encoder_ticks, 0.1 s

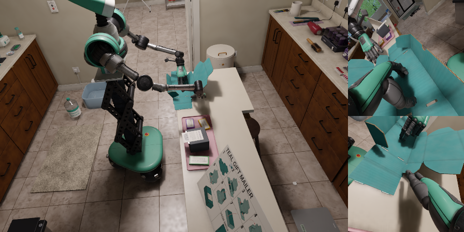R joints 47 22 -35 43 64 -76 -81, 544 -241 899, -3 -21 -98, 15 97 -21, 30, tips 56 104 74, 26 143 97, 4 153 102, -17 142 101, -40 123 85. L joints 33 23 -46 75 71 -67 -64, 447 46 897, 1 -1 -100, -1 100 -1, 63, tips 16 -7 124, 24 -85 125, 7 -84 125, -10 -41 65, -21 -40 58. Torso joints 431. Base. Camera 409 -1493 2007, -2 73 -68, 100 -5 -8
2582,2299,1648,2539,2781,1186,1128,30,56,104,74,26,143,97,4,153,102,-17,142,101,-40,123,85,2422,2305,1523,2904,2857,1284,1315,63,16,-7,124,24,-85,125,7,-84,125,-10,-41,65,-21,-40,58,431,0,0,2048

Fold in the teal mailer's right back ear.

2498,2354,1665,2689,2796,1171,1172,30,56,104,74,27,144,96,4,153,102,-18,144,98,-41,124,84,2419,2299,1520,2879,2857,1292,1296,61,15,-9,124,24,-85,126,7,-85,125,-10,-41,65,-21,-40,58,431,0,0,2048
